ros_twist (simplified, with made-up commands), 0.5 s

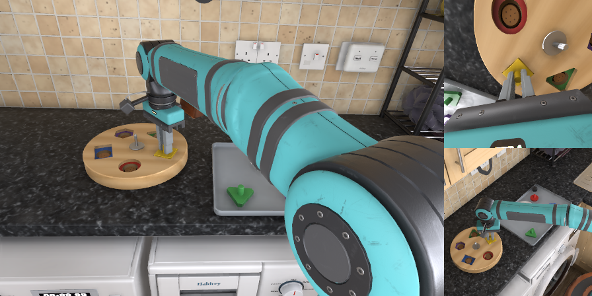R 696 285 56, 0 0 -100, 76 65 0, 13. Camera 49 201 476, 83 -8 -55, -7 -100 5

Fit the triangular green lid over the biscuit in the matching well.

twist: {linear: {x: -0.001, y: 0.000, z: 0.018}, angular: {x: 0.00, y: 0.00, z: 0.00}}
gripper: {position: 0.032}
